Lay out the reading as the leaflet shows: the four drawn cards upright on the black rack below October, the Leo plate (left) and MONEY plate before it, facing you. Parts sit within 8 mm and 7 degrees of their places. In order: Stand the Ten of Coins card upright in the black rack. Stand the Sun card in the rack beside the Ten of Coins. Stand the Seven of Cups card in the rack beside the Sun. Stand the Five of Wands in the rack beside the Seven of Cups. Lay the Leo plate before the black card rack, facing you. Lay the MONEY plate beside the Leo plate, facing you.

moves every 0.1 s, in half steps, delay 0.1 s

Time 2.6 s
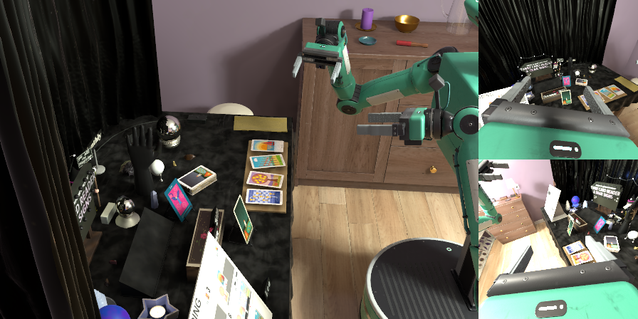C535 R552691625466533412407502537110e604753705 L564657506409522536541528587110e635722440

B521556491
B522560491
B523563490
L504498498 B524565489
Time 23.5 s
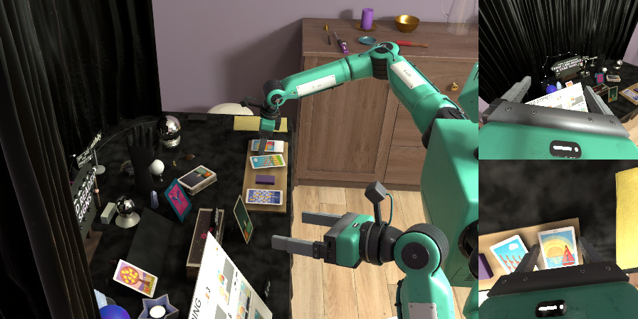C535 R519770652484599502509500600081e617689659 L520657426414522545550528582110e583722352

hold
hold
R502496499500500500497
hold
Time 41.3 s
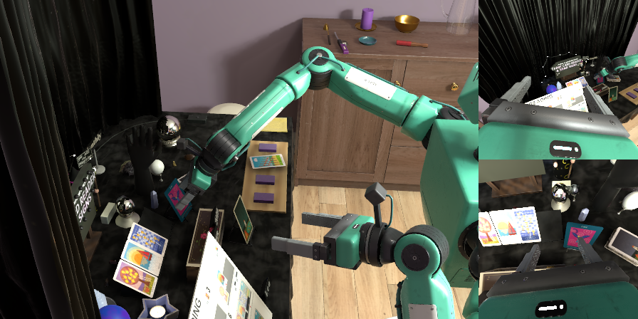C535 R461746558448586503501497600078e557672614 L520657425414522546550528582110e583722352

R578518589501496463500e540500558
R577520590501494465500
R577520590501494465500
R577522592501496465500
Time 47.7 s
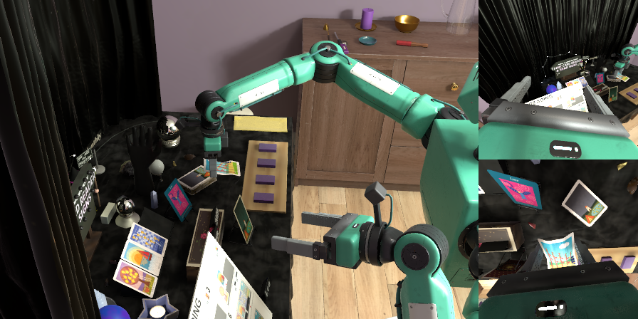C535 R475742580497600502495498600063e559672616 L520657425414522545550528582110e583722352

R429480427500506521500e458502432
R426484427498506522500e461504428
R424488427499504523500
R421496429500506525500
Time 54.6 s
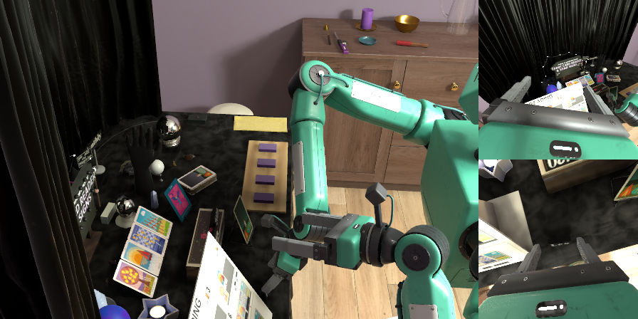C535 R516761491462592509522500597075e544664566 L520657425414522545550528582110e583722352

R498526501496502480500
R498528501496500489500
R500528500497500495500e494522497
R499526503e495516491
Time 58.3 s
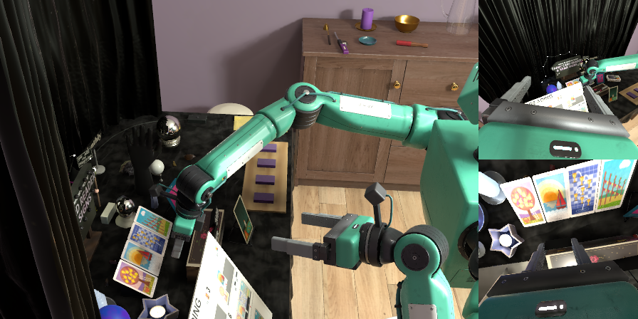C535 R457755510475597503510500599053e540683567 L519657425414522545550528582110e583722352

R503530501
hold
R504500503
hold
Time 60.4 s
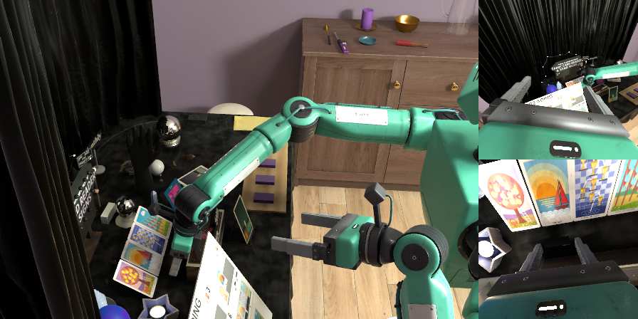C535 R456762512474597502507500600067e540686569 L520657425414522546550528582110e583722352

R514422563501484497500
R521434577501480497504
R531448586501478497500e524462585
R540458590503476496506
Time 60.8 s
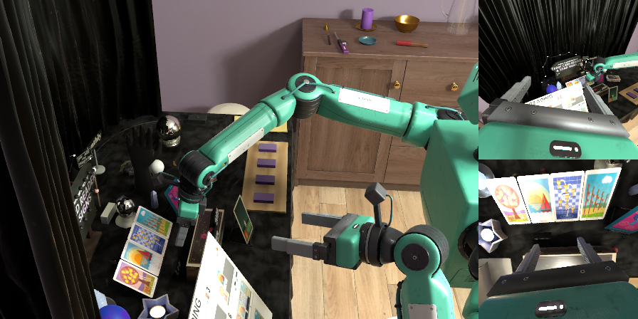C535 R461748527475597499493499600077e544676587 L519657425414522546550528582110e583722352

R545466591503474496500
R548472592503472496505
R551476593502472495500
R552476592502472495504
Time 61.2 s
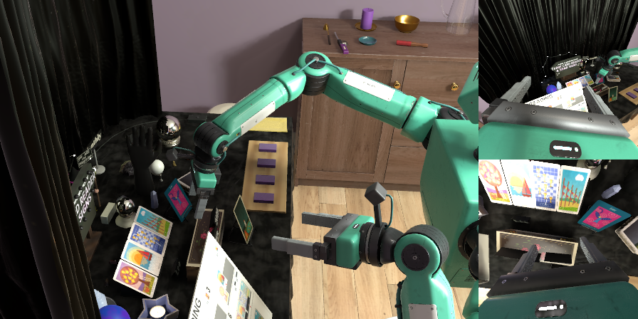C535 R471741546478598496473498596088e553672607 L520657425414522546550528582110e583722352

R552478592503472496500
R552480592503472496505
R554480591504472495500e556496570
R554482591504472495504e559498566
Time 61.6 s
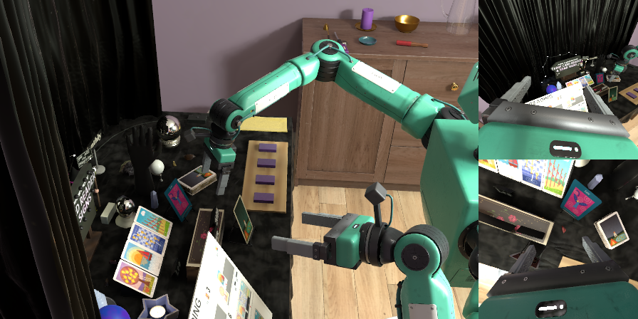C535 R482737566482598494453497588097e566671625 L520657425414522546550528582110e583722352

R557484592502472495500e560504565
R559484591502472495505
R559484591503470496500
R557484588503470496503
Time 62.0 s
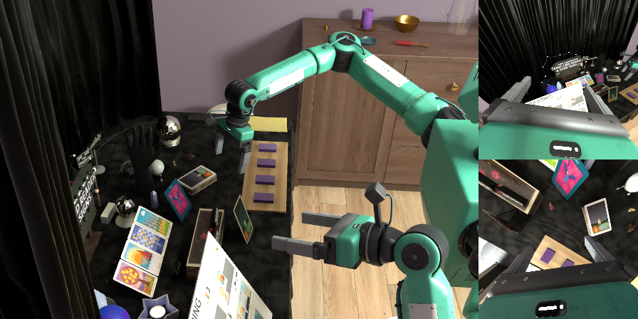C535 R495734585486599491435497576106e581672639 L520657425414522546550528582110e583722352

R559486588504470495500
R563490586504468495500
R565490585503466494500e567510539
R564490584503466494500
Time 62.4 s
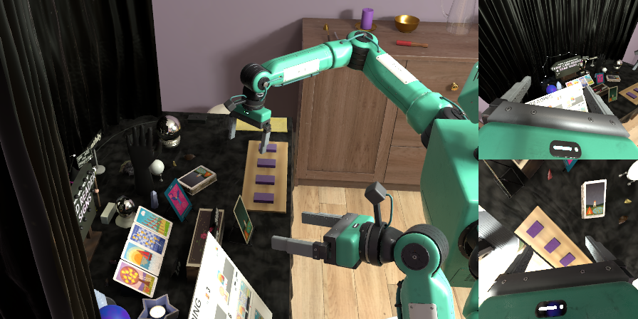C535 R508731604491599491418498558109e596676650 L520657426414522546550528582110e583722352

R565494581504466495500
R565498574503466496500
R555500559503472496500
R541500542503480496500
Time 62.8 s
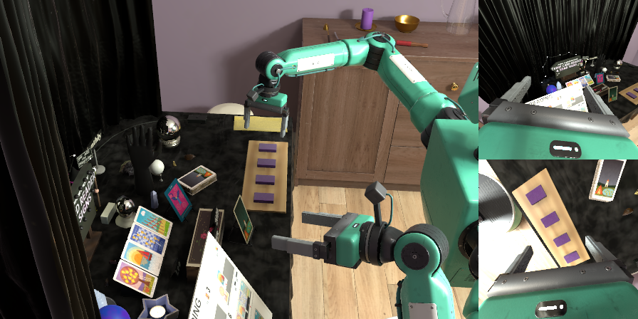C535 R521731620496599491407499536109e611680656 L520657426414522546550528582110e583722352

R523498522501488497500
hold
hold
hold
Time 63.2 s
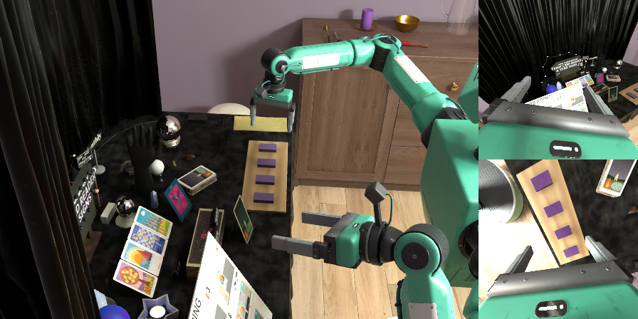C535 R524731622497600491405500531109e613681657 L520657426414522545550528582110e583722352

hold
hold
R501500497
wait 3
B501498502
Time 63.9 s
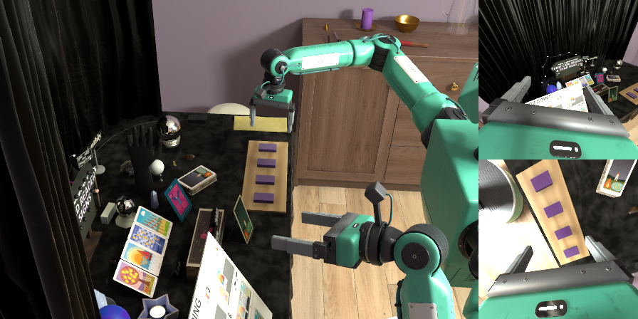C535 R524731622497600491405500531109e613681657 L520657426414522545550528582110e583722352

B502491506
B504480513
B507470520
R501502506500500500500 B509461526
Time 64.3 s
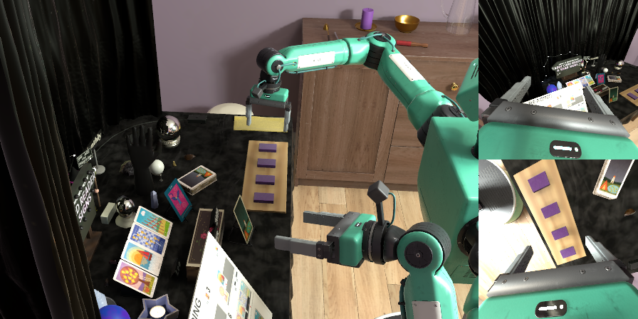C535 R518731624498600491404500528109e606681663 L521657428412522542547527584110e587722357

B511453531
R503498501 B513446537
B515440540
B516437543
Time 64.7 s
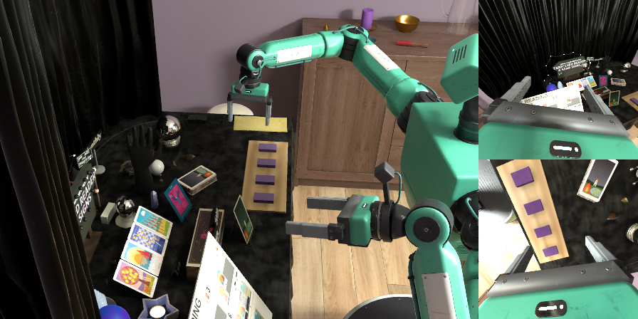C535 R501731633499600491402500517109e584681680 L525657438408522533538528588110e599722374

B516435544
B516435544
B516436543
B515439541
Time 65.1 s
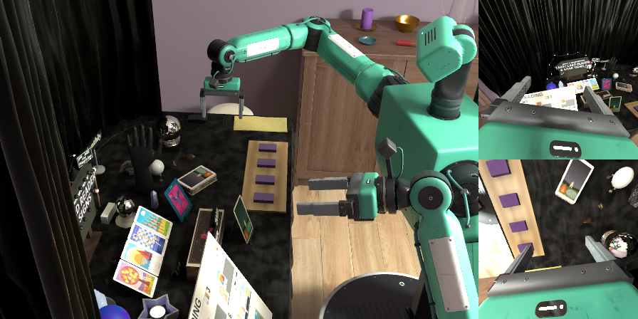C535 R479731641500600491400500504109e555681698 L529657450405522520526528593110e610722397

B514444538
B512451534
B510458528
B507466522
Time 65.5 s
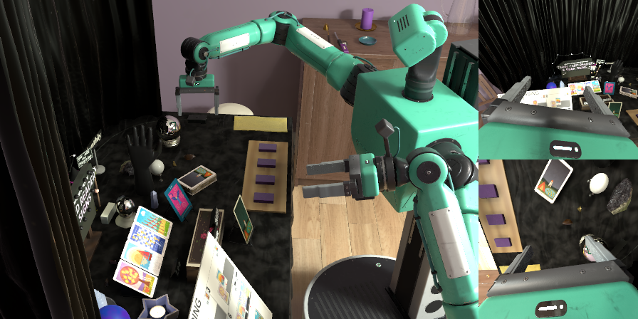C535 R461731644501600491400500494109e531681709 L530657460403522510516528595110e616722415

B505476516
B503487509
hold
hold
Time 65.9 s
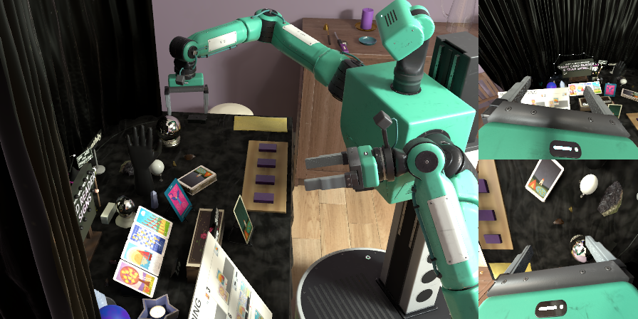C535 R456731645501600491400500491109e523681713 L530657463403522507513528595110e618722421

hold
hold
hold
hold
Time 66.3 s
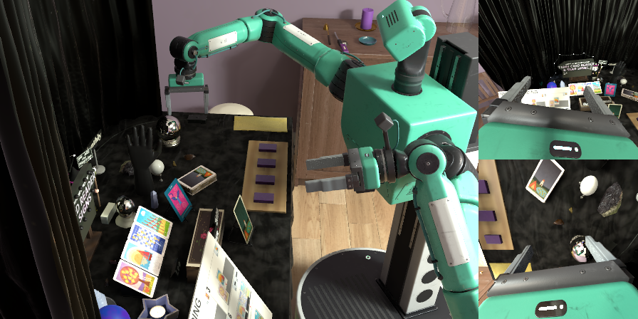C535 R456731645501600491400500491109e524681712 L530657463403522507513528595110e618722421

hold
R485502511500492500500
R466506523500484500500
R451510533502476502500
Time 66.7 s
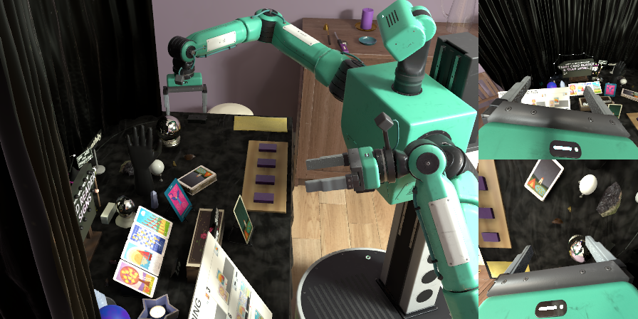C535 R452732647502600491401500485109e522681712 L530657463403522507513528595110e618722421

R443512537502470502500
R439514540502466502500
R437516540502466502500
R433516542502466502500
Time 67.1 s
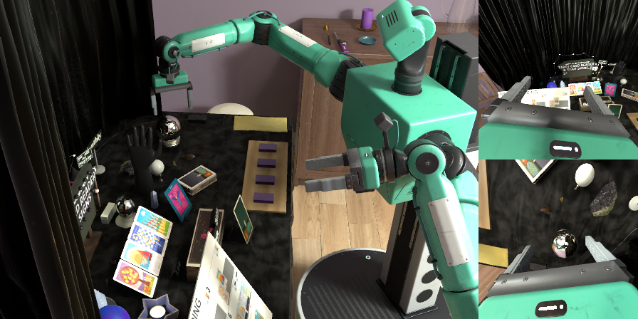C535 R439735656503600493408500462109e517682707 L530657463403522507513528595110e618722421

R432518544502466504500
R430522544502466504500e464500461
R430526544502468502500e458500452
R431538540502468502500
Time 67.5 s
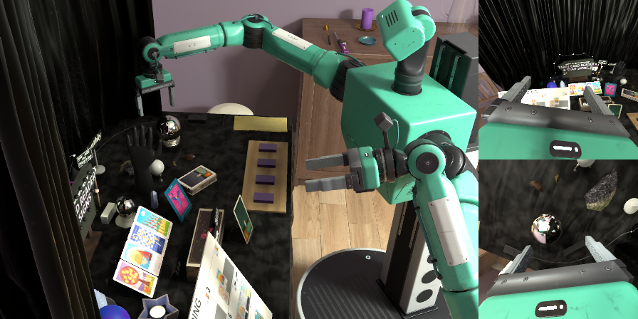C535 R424741666504600495420500440109e510682699 L530657463403522507513528595110e618722421

R433550536504466504500
R439562532504468504500
R446566525502472504500
R459558518502478502500
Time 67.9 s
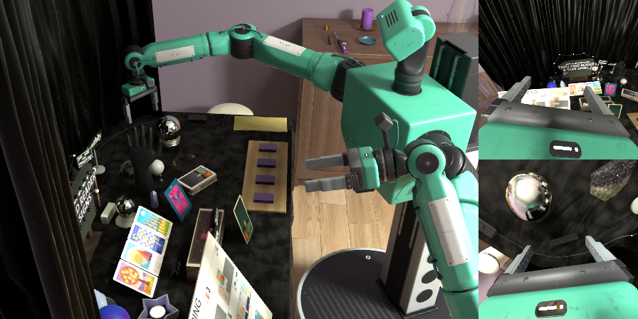C535 R410753673504600497436500423109e500688687 L530657463403522507513528595110e618722421

R473542510502484502500
R486520505500490502500
R498504502
hold
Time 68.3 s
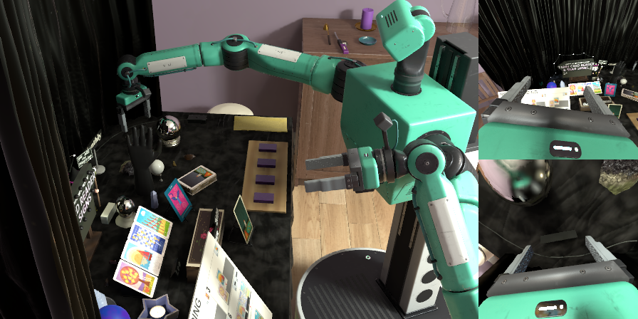C535 R407759675504600498443500418109e497692682 L530657463403522507513528595110e618722421

hold
R500516502502500502500
R498534502
R498538502
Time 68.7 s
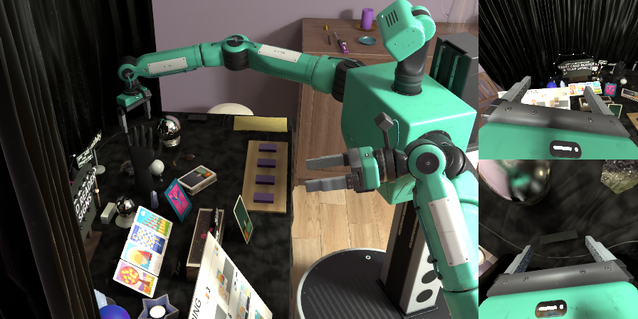C535 R406763675503600499443501418109e497694681 L530657463403522507513528595110e618722421

R500534502500498500500
R502532500
R504528500
R504516500
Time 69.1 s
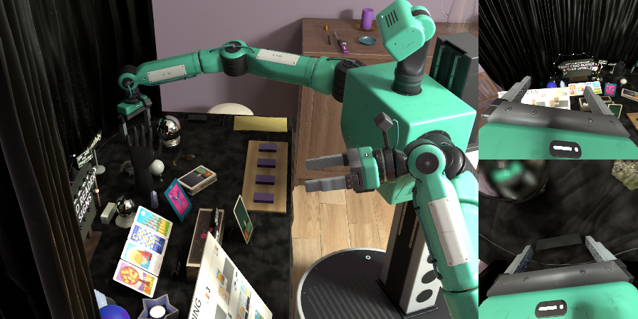C535 R406771675503600499444501417109e496698680 L530657463403522507513528595110e618722421

hold
hold
R502498500500500500477
R502498500
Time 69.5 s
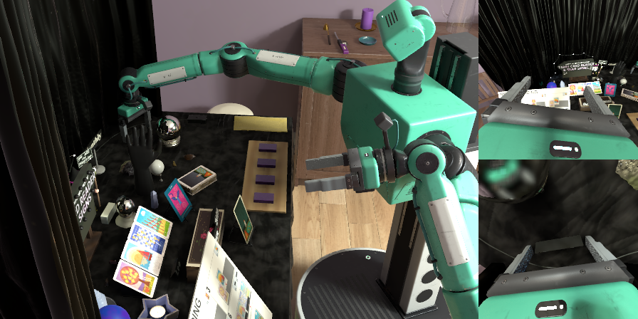C535 R406771675503600499444501417099e496698679 L530657463403522507513528595110e618722421

hold
hold
R502496500
R502484500
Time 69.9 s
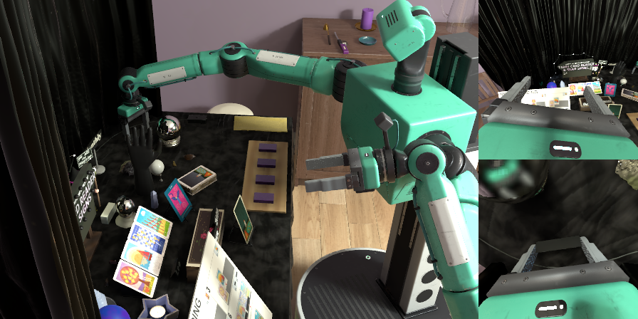C535 R406771675503600499444501417089e496698679 L530657463403522507513528595110e618722421

R504470500
R504462502
R504464502
R502478500
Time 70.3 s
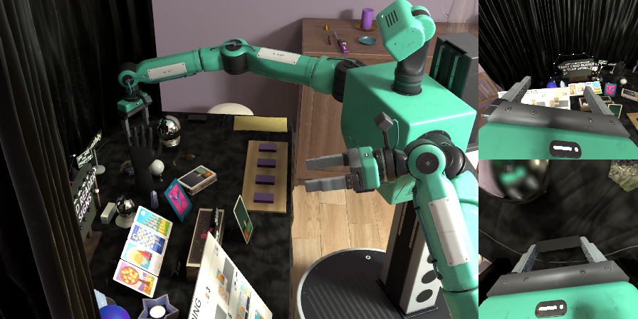C535 R406765675503600499444501417088e496695681 L530657463403522507513528595110e618722421

R502492500
hold
hold
R508474495500506502500
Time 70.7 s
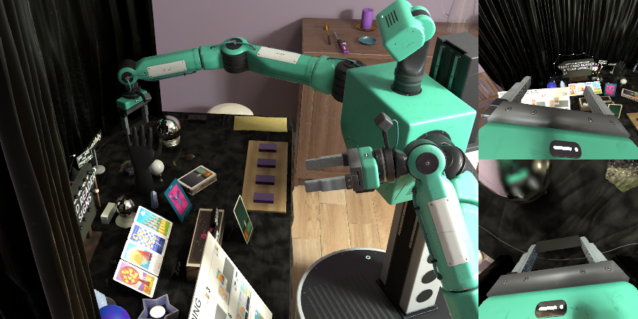C535 R406764675503600499444501417088e496695681 L530657463403522507513528595110e618722421

R511446491500514502500
R517418486500520500500
R524404480498526500500e516450521
R539404468498534500500
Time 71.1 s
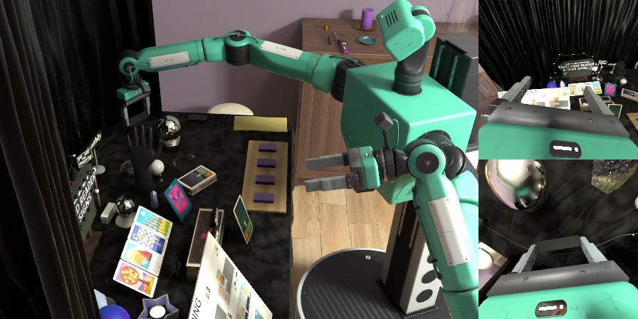C535 R409749672502600498433500426088e500686686 L530657463403522507513528595110e618722421

R555414459500538500500
R566436450500538500500
R573458445498538498500
R581476439498538498500
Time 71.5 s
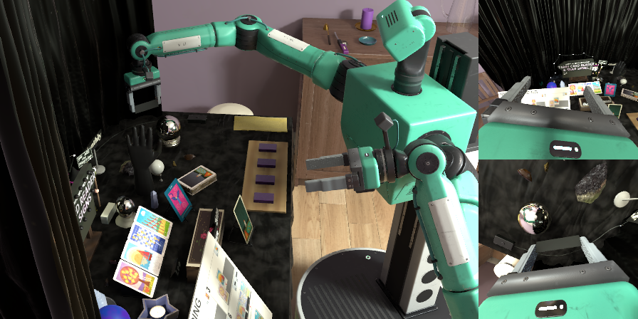C535 R422735662501600497414500448088e508679696 L530657463403522507513528595110e618722421

R588486434500538498500
R590492432500538500500e527494530
R588494432498538500500e522492522
R582496430498538498500
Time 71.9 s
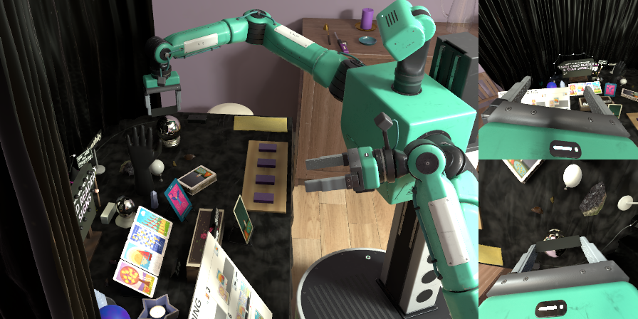C535 R440733647500600497403499475088e515678704 L530657463403522507513528595110e618722421

R574496427498538498500
R566496424498538498500
R557496423498538498500
R547496422498538498500e479480472
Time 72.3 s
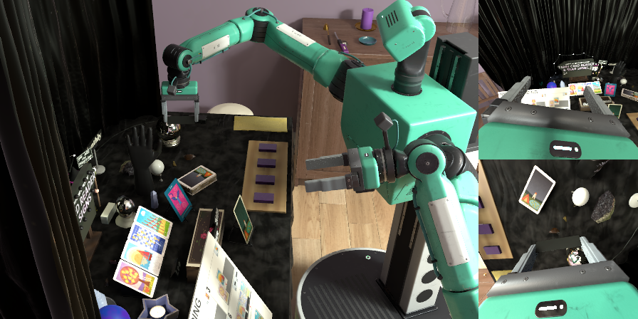C535 R454732631499600497400499503088e514677703 L530657463403522507513528595110e618722421

R541498422500538500500
R535498421500538500500
R529498419498538500500
R521498418498538500500
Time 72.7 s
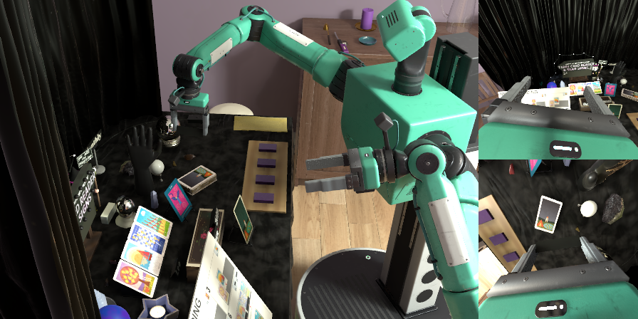C535 R461732613498600497405499532088e509672695 L530657463403522507513528595110e618722421

R515498416498538500500e462476433
R510500415500538500500e464474429
R506498413500538500500e465476427
R500500414498538500500
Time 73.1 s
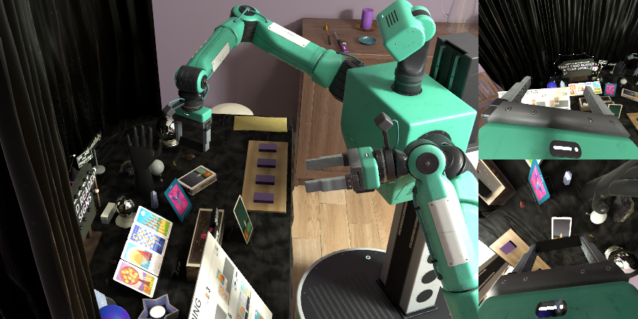C535 R463732594498600498418499557088e501667680 L530657463403522507513528595110e618722421

R496500414498538500500
R496500414498538500500
R496498412498538500500
R496500412500538500500
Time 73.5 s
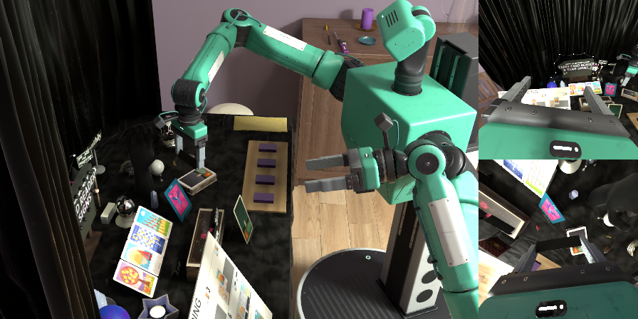C535 R461732575497600498438500578088e495665663 L530657463403522507513528595110e618722421

R496502414500538502500e484488409
R497504416498538502500e488490411
R497508416498538500500
R497520420498538500500
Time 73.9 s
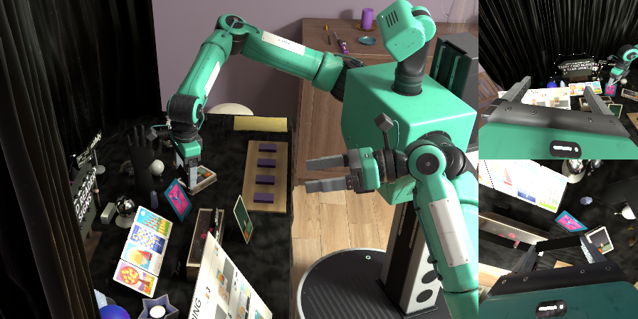C535 R460733556497600499463500593088e491663643 L530657463403522507513528595110e618722421

R495532422498538502500
R497548426500538502500
R498562432500536500500
R499580444498534500500
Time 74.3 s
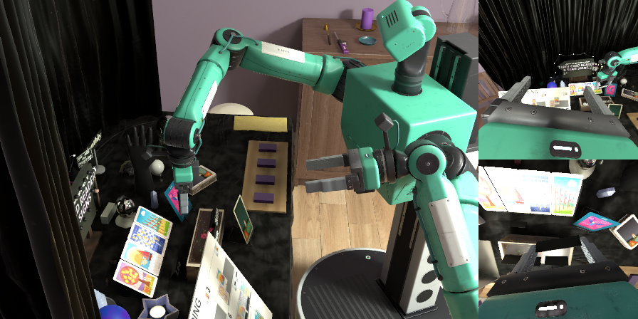C535 R459743539497600501491499600088e490668625 L530657463403522507513528595110e618722421

R498590458498530502500
R500580474498520502500
R501558484498512500500
R499530494498506500500
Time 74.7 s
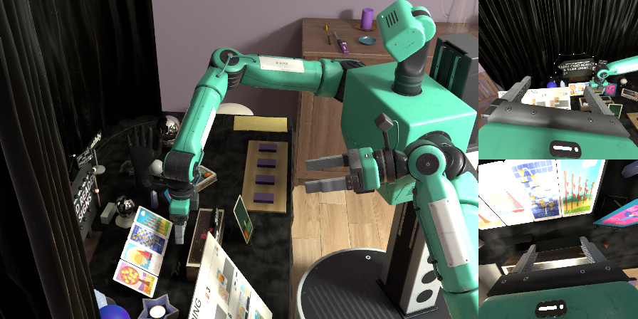C535 R458760532497600501508500600088e489677616 L530657463403522507513528595110e618722421

hold
hold
hold
hold
hold
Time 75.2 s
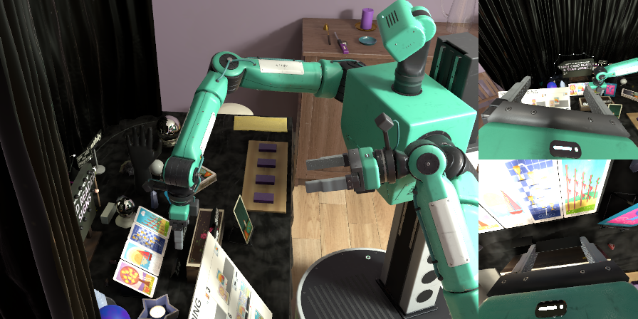C535 R458762532497600500508500600088e489678616 L530657463403522507513528595110e618722421

R500498504
hold
hold
R502498504
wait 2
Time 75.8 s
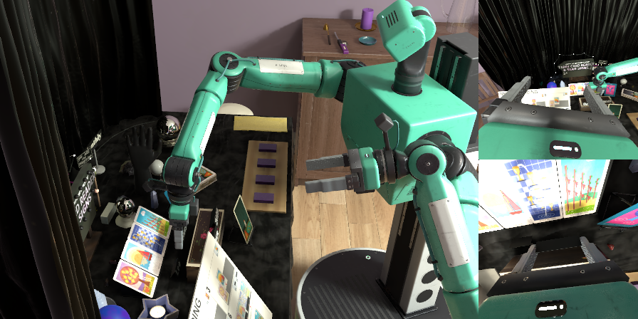C535 R458762532497600500508500600088e489678616 L530657463403522507513528595110e618722421

R500512500
R500526498502502502500
R500532500
R500528502
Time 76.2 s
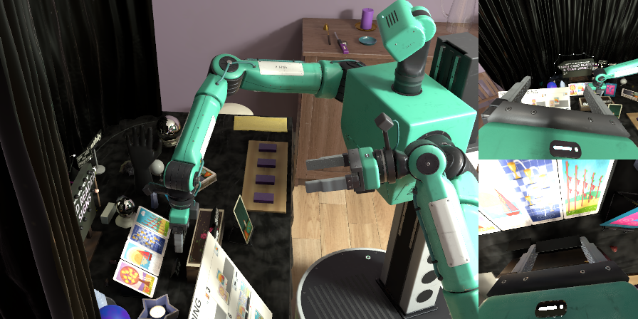C535 R458767532496600501509499600088e489681614 L530657463403522507513528595110e618722421

R500526502
R502524502500500500509e501514490
R502514502e501508492
Re502502496
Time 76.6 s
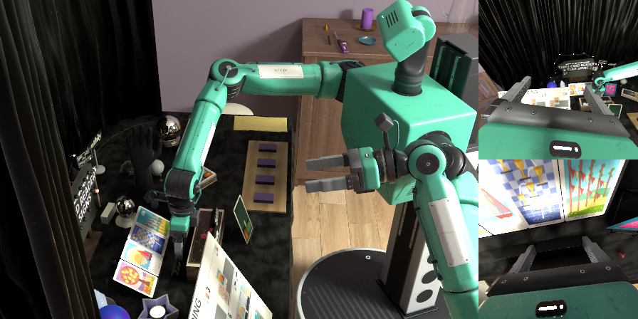C535 R458772532496600502509499600097e489683613 L530657463403522507513528595110e618722421

hold
hold
hold
R502478502
R502454502500500500505
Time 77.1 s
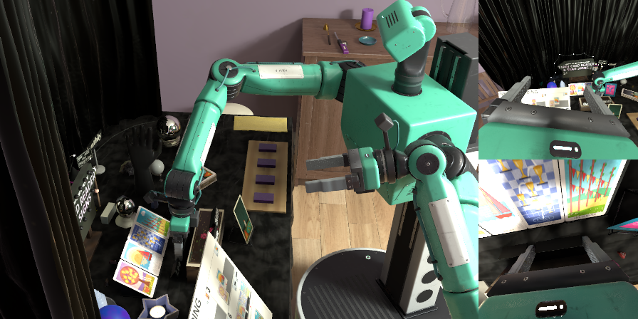C535 R458771532496600502509499600097e489682613 L530657463403522507513528595110e618722421

R502430502498498504500
R502414504499498510510
R507404505500496518500
R510404505500494522500
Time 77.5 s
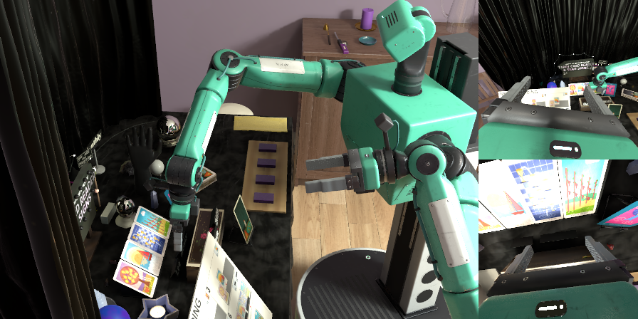C535 R458756532491600501508500600109e491670617 L530657463403522507513528595110e618722421

R519414508500494528500
R525426510501494530500
R529436511501492532500
R529440513501492532500e529434507
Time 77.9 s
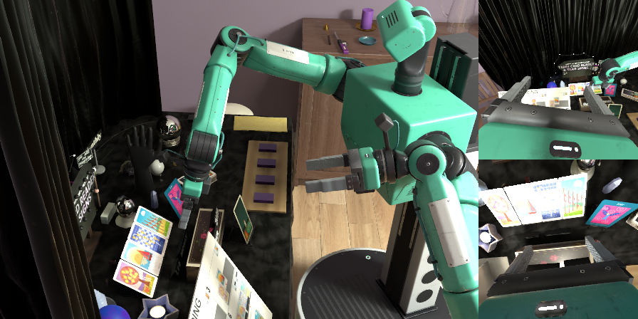C535 R463738533470595500503501600109e496655621 L530657463403522507513528595110e618722421

R531444513501492532500e531436505
R531446511499492532500e532442503
R529454511499492528500
R525460510500494522500
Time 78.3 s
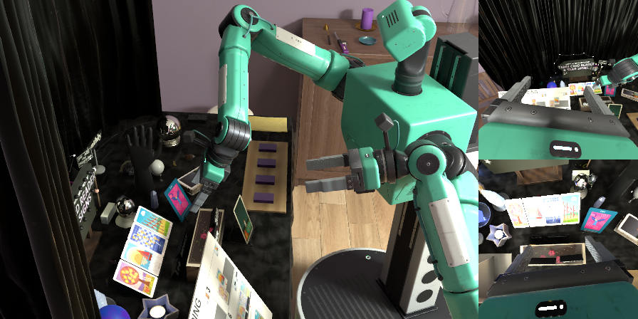C535 R469726535448585497497501600109e503642622 L530657463403522507513528595110e618722421

R515476507501498512500
hold
hold
R500500502500500500500
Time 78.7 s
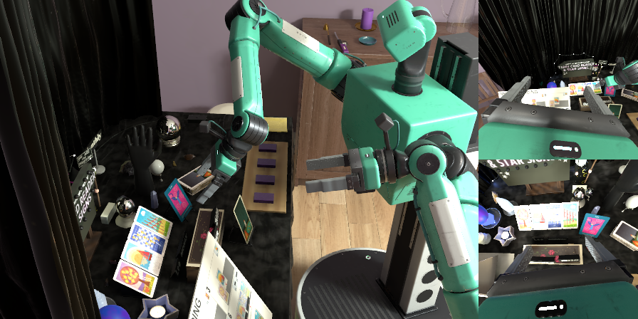C535 R472722536441581497495500600109e504639622 L530657463403522507513528595110e618722421

hold
R502498504
hold
hold
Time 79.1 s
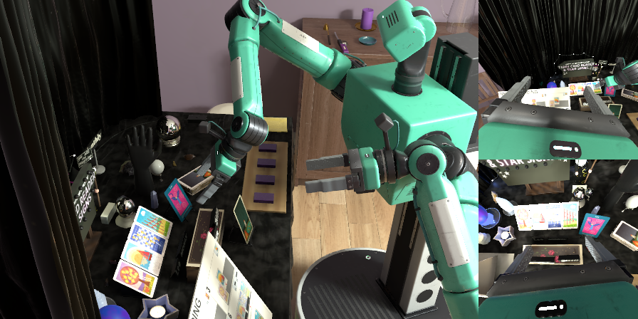C535 R472722536441581497495500600109e504639622 L530657463403522507513528595110e618722421

hold
hold
hold
hold
